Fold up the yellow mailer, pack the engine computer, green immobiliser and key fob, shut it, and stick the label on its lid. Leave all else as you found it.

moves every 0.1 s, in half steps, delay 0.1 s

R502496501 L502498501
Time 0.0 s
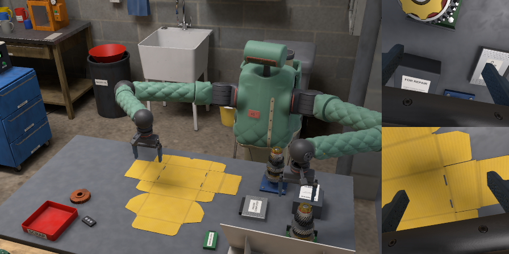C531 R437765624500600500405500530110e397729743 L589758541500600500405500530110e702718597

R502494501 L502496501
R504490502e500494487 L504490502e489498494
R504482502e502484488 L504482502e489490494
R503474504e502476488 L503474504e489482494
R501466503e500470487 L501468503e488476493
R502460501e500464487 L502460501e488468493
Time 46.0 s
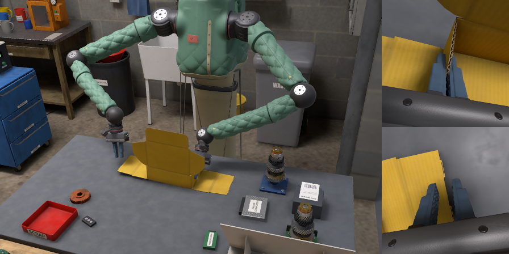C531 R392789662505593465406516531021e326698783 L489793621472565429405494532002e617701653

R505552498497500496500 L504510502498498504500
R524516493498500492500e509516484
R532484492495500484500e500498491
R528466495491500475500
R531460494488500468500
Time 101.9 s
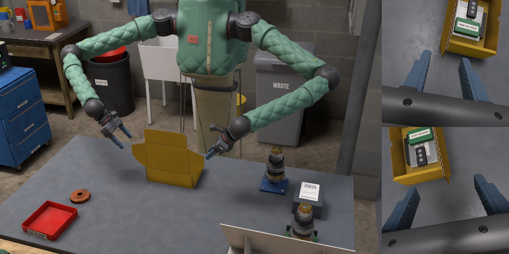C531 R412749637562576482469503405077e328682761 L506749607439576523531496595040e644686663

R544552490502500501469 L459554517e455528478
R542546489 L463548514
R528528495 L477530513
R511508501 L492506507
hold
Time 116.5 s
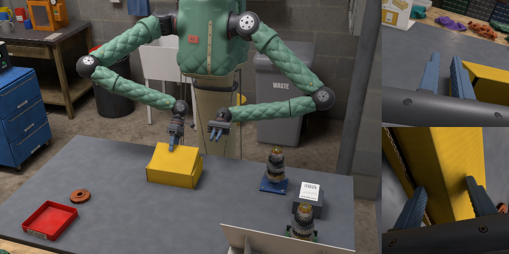C531 R463775654481579442476439425055e362679710 L514758649471509405404498529016e652725690

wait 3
L496498503
hold
hold
R500498504500500500517
R501500507503500499500
R502502513506500497500
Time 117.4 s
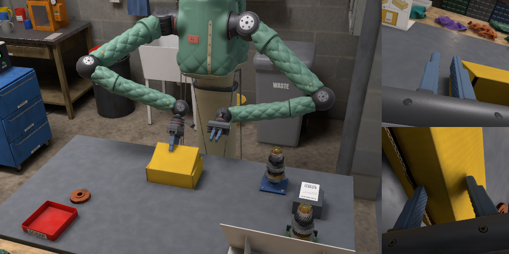C531 R463775654481579442476439425055e362679710 L514758649471509405404498529016e652725690

R504502514508500498500
R501500514508500498500
R501500514508500498500
R502502517508500498500
R503502515508500498500
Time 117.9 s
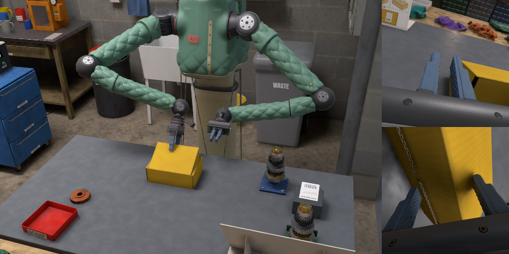C531 R464776656482582446475443422073e362679710 L514758649471509405404498529016e652725690

R503504515509500496500e501496498
R504520518512500495500e503506499
R504538518516500495500e504518500
R503542515516500495500e504520500
R500530509512500495500e504514500
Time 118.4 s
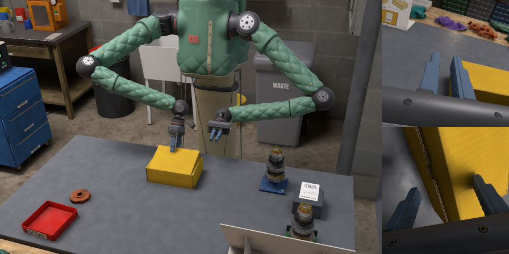C531 R465780660485588455473453416072e362681711 L514758649471509405404498529016e652725690

R499524506e504514500
R499520506505500498500e505512498
R500512504e504506497
hold
hold
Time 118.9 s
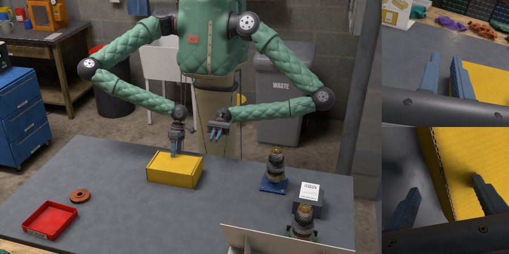C531 R466787661487591461472459413073e362683711 L514758649471509405404498529016e651725690

R498452499503500499500 L539504491493508487528
R493410492505500498500 L577512483487514473500
R479400468514500494500e478424504 L603512481484516466500e587404528
R464422444525500491500e479426505 L602514484484516466500e578406528
R451432426531500489500 L602512484484516466500e572408534
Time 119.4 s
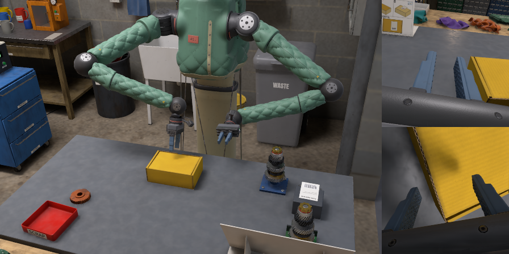C531 R464774658489593466471464411072e359674711 L527760646465507407408514536037e664713695

R446436423533500488500 L601514486485514465500e567414540
R448440424533500488500 L598512487484514466500e558418540
R453444432531498489500 L600512488484514466500
R473462458519498494500 L602512484486514467500
R491484488 L602510484486514467500
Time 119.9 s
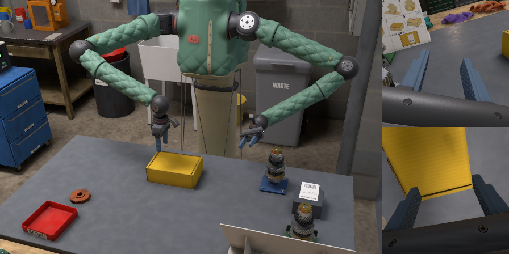C531 R452759640497600492470491405072e356660712 L551764642456506411421544543044e682689706

R499494502500500500500 L603510482484514466500
L595510483484514466500
L595512476484514466500
R498500504 L593512471484514466500
L589512466484514466500
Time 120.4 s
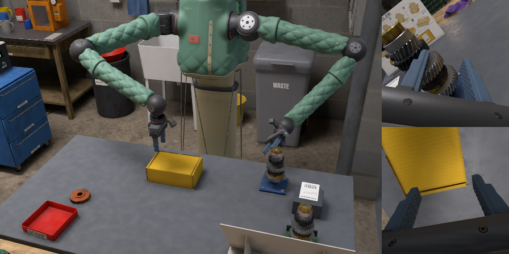C531 R450756636499600497470497405072e357659712 L581768636446510417447573543044e691671717

L591512462484514466500
L590512460484514466500
L587512456484516466500
L581512450485516469500
L580512441483516468500
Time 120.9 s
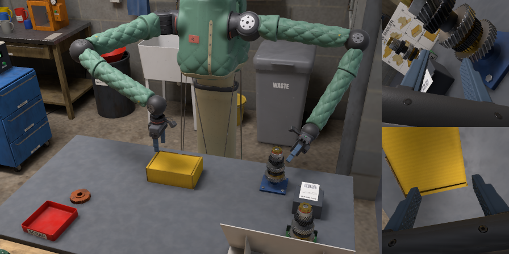C531 R450756636499600497470497405072e357659712 L605772626439516423478591536044e694663722

L573512437483514468500
L575514432484516466500
L570514429486516467500
L567512427487516470500
L537506456492508482500
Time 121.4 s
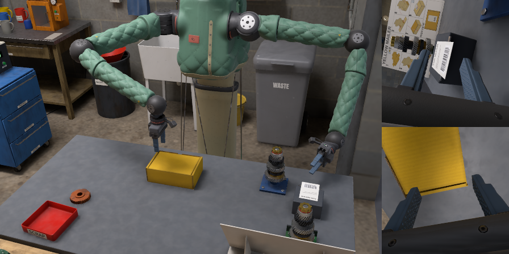C531 R450756636499600497470497405072e356659712 L626777608433524430511597523044e693664721

L512500486498502492500
hold
hold
hold
hold
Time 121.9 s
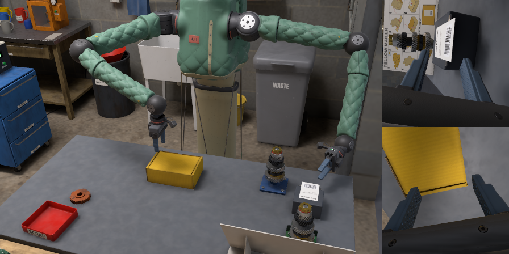C531 R450756636499600497470497405072e356659713 L631778602433528432520596519044e693666719

R497500501
hold
hold
hold
R498496504500500500460 L472504485
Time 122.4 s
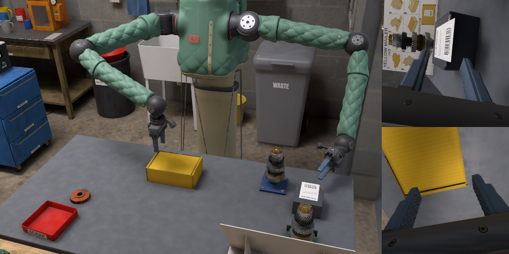C531 R450756636499600497470497405072e356660713 L631778602433528432520596520044e693666719

R498496504500500500460 L448514465499500502500e476542455
R499498502500500500460 L444516461e473548454
R499500502500500500464 L458510464e477538463
L469508474e480530469
L476504481
